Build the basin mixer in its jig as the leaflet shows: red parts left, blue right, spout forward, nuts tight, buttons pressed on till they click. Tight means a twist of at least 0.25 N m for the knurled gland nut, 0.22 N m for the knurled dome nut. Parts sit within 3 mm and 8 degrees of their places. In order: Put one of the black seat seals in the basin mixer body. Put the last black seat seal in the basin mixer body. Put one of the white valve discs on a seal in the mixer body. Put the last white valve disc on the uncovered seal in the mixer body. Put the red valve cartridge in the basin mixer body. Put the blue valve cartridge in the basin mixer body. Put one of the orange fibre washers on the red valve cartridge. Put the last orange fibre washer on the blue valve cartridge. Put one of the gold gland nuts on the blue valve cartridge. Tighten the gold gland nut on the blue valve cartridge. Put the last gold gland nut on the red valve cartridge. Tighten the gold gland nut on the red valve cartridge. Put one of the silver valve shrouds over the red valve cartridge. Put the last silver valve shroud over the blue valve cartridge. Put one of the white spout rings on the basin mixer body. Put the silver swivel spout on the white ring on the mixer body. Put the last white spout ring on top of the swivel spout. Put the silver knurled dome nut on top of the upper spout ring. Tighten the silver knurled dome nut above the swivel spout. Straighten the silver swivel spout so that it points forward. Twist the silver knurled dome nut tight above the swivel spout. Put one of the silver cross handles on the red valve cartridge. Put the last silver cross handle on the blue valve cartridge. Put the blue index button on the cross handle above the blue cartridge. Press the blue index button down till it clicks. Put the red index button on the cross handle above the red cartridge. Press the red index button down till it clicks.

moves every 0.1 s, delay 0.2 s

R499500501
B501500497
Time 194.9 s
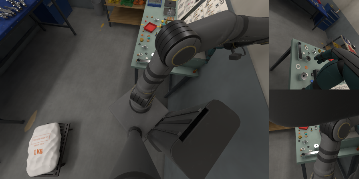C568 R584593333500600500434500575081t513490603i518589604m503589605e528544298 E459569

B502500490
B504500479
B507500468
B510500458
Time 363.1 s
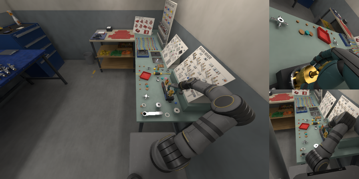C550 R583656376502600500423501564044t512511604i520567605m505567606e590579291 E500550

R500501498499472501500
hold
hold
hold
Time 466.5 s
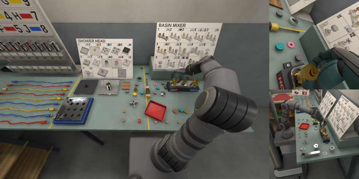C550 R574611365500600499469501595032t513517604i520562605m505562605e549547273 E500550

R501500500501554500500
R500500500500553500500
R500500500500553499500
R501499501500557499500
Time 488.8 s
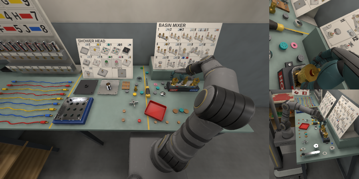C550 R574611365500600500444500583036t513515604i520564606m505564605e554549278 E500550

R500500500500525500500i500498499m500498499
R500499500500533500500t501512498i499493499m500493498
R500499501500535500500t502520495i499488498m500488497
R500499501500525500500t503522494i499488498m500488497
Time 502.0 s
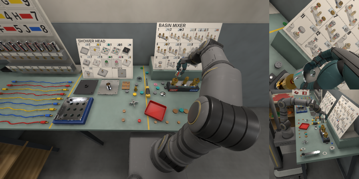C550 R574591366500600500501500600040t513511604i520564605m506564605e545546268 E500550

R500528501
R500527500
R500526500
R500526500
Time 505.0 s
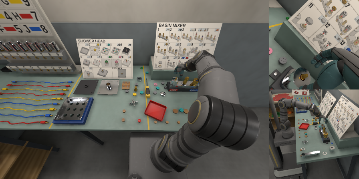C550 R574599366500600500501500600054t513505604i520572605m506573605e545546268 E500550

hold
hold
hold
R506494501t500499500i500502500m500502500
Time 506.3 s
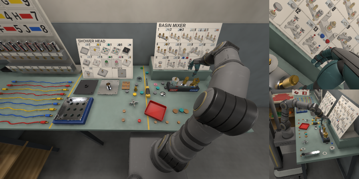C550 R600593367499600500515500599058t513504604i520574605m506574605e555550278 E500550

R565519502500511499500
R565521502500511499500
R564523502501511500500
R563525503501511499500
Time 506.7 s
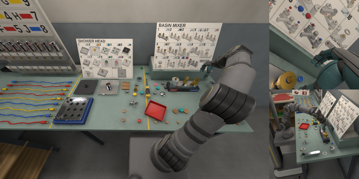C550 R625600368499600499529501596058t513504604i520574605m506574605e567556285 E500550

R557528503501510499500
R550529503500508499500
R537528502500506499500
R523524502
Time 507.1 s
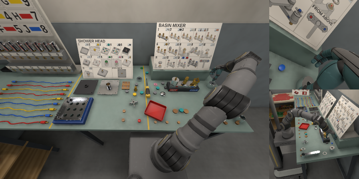C550 R642608369499600500539500592058t513504604i520574605m506574605e578567292 E500550

R512516501
R505508500500501500500
hold
hold
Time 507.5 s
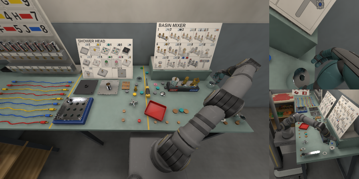C550 R650615369500600500543500590058t513504604i520574605m506574605e582572294 E500550

hold
hold
hold
R499499500
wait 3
R499507501
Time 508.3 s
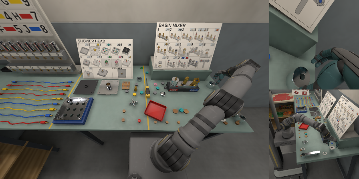C550 R650615369500600500543500590058t513504604i520574605m506574605e582572294 E500550

R498514502
R498520502
R499521501
R500518500
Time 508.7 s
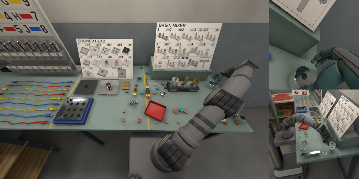C550 R650619370500600500543501590058t513504604i520574605m506574605e582572294 E500550

R500514500
R500509500
hold
hold
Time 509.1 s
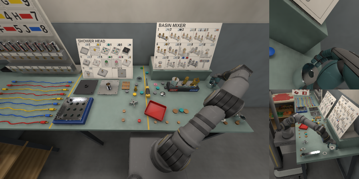C550 R650624370500600500543501590058t513504604i520574605m506574605e582572294 E500550

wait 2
Rt500505500i500495500m500495500
hold
Rt500505500i500495500m500495500
Rt500504500i500495500m500495500
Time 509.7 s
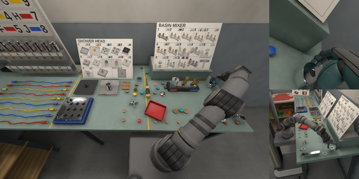C550 R650625370500600500543500590053t513506605i520572605m506572605e582572294 E500550

Rt500504500i500495500m500495500
Rt500504500i500495500m500495500
Rt500499500i500498500m500495500
Rt500503500m500499500
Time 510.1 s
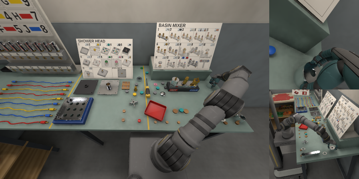C550 R650625370500600500543500590043t513510605i520566605m506566605e582572294 E500550

Rt500509499i499497500m500498499
Rt501515498i499495499m500496498
Rt501515498i499494499m500494498
Rt501515498i499492499m500492498
R500497500t501514498
R500493500
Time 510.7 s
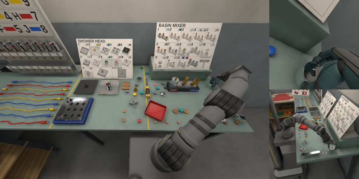C550 R650625369500600500543500590040t513512604i520565605m506565605e582572294 E500550

R500489500
R500487501
R499484501
R500482500
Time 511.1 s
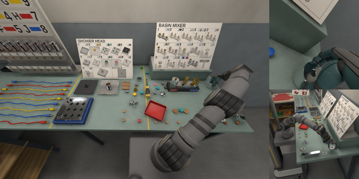C550 R650621370500600500543500590040t513512604i520565605m506565605e582572294 E500550

R500483500
hold
hold
hold
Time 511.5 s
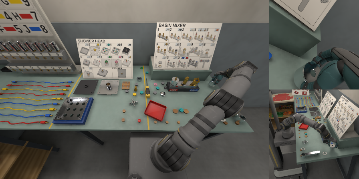C550 R650617370500600500543500590040t513512604i520565605m506565605e582572294 E500550

hold
R494490499500498500500
R486481499501496500500
R473469497501492500500
R462463496500488500500
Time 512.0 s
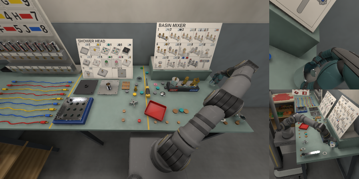C550 R649615369500600500542501591040t513512604i520565605m506565605e581571293 E500550

R453459495500485501500
R449459494500483501500
R446461494500483501500
R445464494500482501500
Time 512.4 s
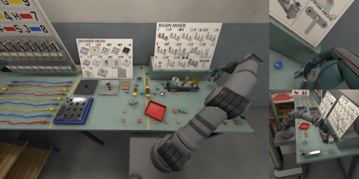C550 R637604368500600500530500595040t513512604i520565605m506565605e574562288 E500550

R448470494499483501500
R453476495499485502500
R463486496499488501500
R474494498500492501500
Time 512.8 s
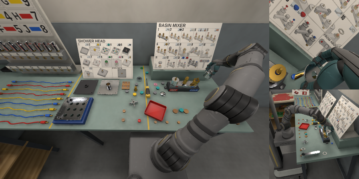C550 R620592366499600500511500599039t513512604i520563605m506565605e566555283 E500550

R485500499500495501500
hold
hold
hold
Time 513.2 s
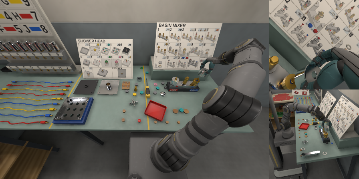C550 R611590365498600500501500600039t513512604i520563605m506565605e563553281 E500550

hold
R498509501500500499500
R496519501500500498500
R496526501
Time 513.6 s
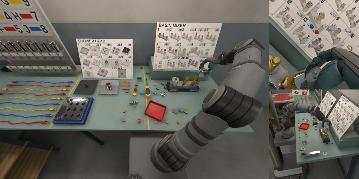C550 R610592365498600500501500600039t513512604i520563605m506565605e563553281 E500550

R498528500
R499527500
R500526500t499514498i500496499m499493499
R500526500
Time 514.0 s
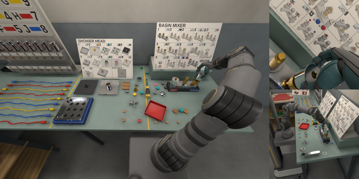C550 R610600365499600500501500600039t513512604i520563605m506565605e562552280 E500550

R500525500
R500521501
R500515501
R500509500
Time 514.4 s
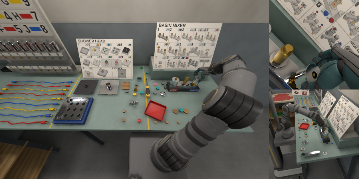C550 R610608365500600500501500600039t512513604i520563605m505566605e563552280 E500550

hold
hold
hold
Rt501510499i500497500m500494499
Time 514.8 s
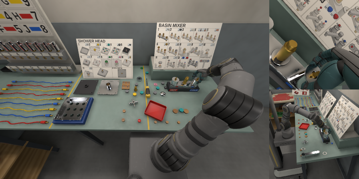C550 R610610365500600500501500600039t512513604i520563605m505565605e563552280 E500550

Rt500503500i500499500m500498500
Rt500499500i500501500m500501500
Rt500499500i500501500
Rt500499500i500502500m500502500
Rt500498500i500503500m500502500
R500500501t500495500i500507500m500506500
Rt500495500i500507500
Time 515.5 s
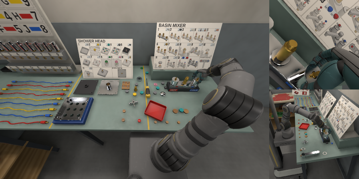C550 R610611365500600500501500600044t512510604i521565605m505568606e563552280 E500550

hold
Rt501499500
R500499500i499501500m501500500
R500494500
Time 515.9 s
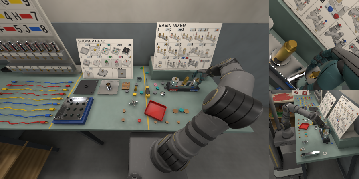C550 R610611365500600500501500600054t512506605i521572605m505573606e563553280 E500550

R500486500
R500477500
R500470501
R500466501
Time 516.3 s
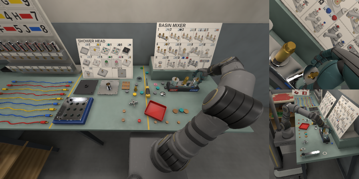C550 R610607365500600500501500600054t513506604i520572605m506573606e562552280 E500550

R500467500
R500477500
R500488500
hold
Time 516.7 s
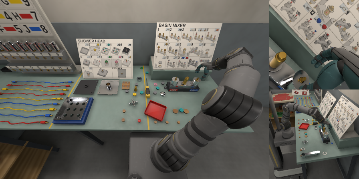C550 R610597365500600500501500600054t513506604i520572605m506573606e562552280 E500550

hold
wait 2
Rt500498500i500503500m499496499
Rt500493501i497508501m499484491
Rt500488500i495513500m499468475
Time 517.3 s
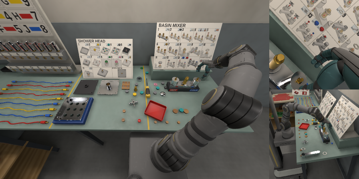C550 R610596365500600500501500600055t513505605i520574605m505570605e562552280 E500550

Rt500487499i495512499m500470463
Rt500490498i496508498m501483468
Rm501495482
Rm500499493
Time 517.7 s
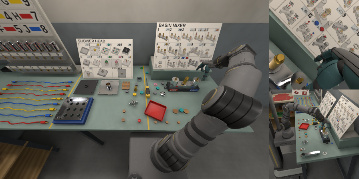C550 R610596365500600500501500600059t513492604i514588604m505538569e562552280 E500550

hold
R501499499t500503501i499497501m500500499
R502498493500501500500t500508501i499492501
R505497485500503500500t500510498i499488496
R510500470500505500500t500512492i500488491
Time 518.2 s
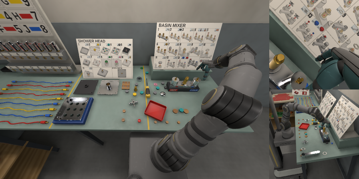C550 R610596365500600500501500600059t513491604i513587604m505537562e562552279 E500550

R515506457500507500500t500512488i500489487
R518512446500509500500t500510489i500496493
R519516442500510500500t500504493i500497495
R519519440500510500500t500501499i500499500
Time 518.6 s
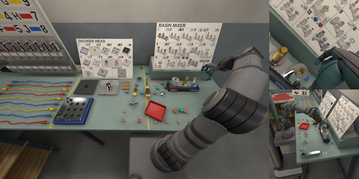C550 R613596355500600500507500600034t513507595i512570594m505537562e557549273 E500550

R519521440499509500500t500505500i501493498m500500498
R520522440499509500500t500501500i500500499m500499500
R520523441499510500500t501505499i501496499m500500499
R519525441499510500500t500499499i500502500m500500501
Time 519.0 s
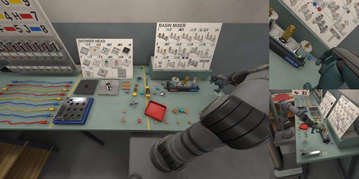C550 R620603335500600501518499598027t513512592i513566592m505537561e552547267 E500550

R519526442499510500500t500498499
R517527446499509500500
R516526452499508500500
R512523464500506500500
